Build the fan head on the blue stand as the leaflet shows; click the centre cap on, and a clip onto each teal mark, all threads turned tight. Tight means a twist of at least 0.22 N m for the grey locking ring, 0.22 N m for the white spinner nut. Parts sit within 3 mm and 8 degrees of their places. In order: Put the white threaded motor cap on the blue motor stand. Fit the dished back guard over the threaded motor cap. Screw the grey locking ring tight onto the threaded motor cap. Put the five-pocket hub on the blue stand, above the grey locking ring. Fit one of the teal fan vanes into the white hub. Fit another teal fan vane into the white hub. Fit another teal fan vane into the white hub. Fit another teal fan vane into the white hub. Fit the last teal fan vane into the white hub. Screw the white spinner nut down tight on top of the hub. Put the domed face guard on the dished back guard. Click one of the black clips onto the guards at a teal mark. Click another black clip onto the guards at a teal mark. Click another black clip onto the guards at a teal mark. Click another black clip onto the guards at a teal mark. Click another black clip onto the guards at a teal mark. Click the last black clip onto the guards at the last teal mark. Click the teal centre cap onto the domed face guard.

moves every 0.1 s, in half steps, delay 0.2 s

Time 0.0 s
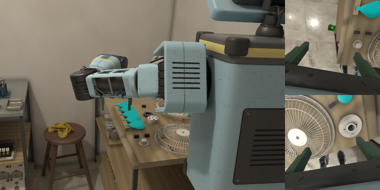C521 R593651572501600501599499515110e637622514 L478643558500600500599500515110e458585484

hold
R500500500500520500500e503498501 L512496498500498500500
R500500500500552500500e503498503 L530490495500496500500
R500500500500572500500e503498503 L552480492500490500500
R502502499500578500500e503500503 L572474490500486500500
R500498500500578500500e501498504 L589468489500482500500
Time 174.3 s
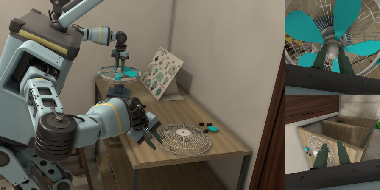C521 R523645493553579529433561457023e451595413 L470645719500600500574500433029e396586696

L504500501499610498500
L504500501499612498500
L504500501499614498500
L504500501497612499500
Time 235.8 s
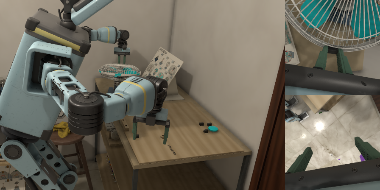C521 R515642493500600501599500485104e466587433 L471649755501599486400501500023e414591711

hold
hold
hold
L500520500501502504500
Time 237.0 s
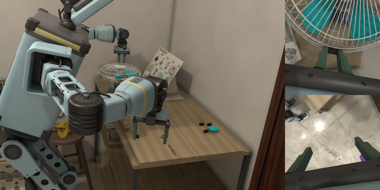C521 R515641493500600500599500485104e466588433 L470646752500600502400500500023e404588712

hold
L500484500
L501470502497502499500
L499470504496502499500
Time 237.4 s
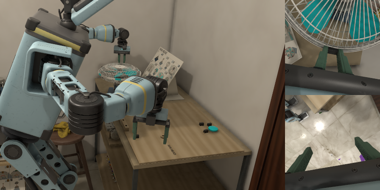C521 R515641493500600500599500485104e466588433 L471644752500600502400500500023e404588712

L497480505
L499490503
hold
L500500500
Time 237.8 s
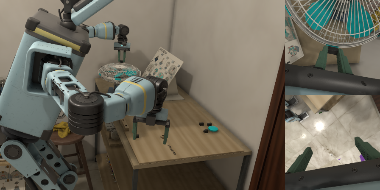C521 R515641493500600500599500485104e466587433 L470639753500600500400500501023e405587712

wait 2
L501512502
L501522502500498500500
L501526502
L501522502
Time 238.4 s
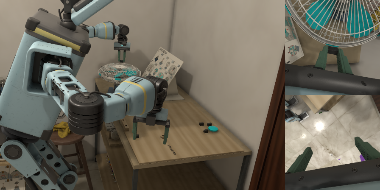C521 R515641493500600500599500485104e466588433 L470641753500600500400500501023e405588712

L500516500
L500512500
L500512500
L500512500498500501500
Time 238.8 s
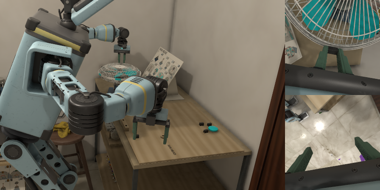C521 R515641493500600500599500485104e466588433 L470645753500600500400500500023e405589712

L499514504492500501500
L500520506484500501500
L501524508479500500500
L502526506481500500500
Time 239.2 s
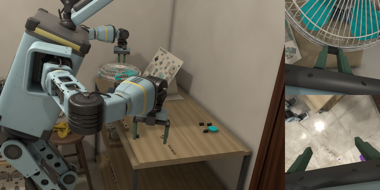C521 R515641493500600500599500485104e466587433 L470648754500600496400500500023e409590712

L502526499
L501524497496500501500
L499520496
hold
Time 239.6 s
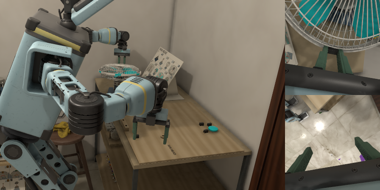C521 R515641493500600500599500485104e466587433 L470652756500599486400500500023e414592711

hold
L499512498
L499504498503502501507
L498492494511502501500
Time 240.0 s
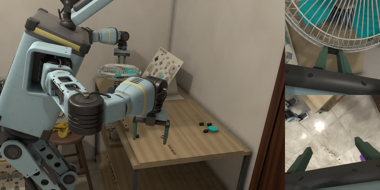C521 R515642493500600500599500485104e466588433 L470652756500599486400500500023e414592711

L499480490519500500500
L498470486523500501500
L497468484523500501500
L499480492515500500500
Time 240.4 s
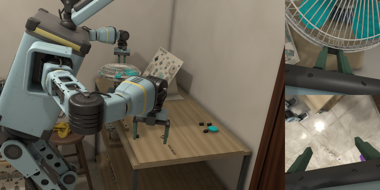C521 R515641493500600500599500485104e466588433 L470648754500600499400500500024e406590712

hold
hold
hold
L499492496504500501500
